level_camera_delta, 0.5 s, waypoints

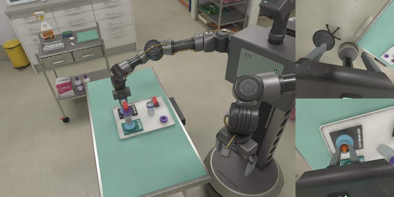R -259 1068 1173, 0 100 0, 96 0 27, 26. L 220 717 473, 0 100 0, -60 0 80, 110. Base. Camera 1154, -6 66 75, 100 9 0

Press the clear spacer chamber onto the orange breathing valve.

R508471499 L500500500 B500500500
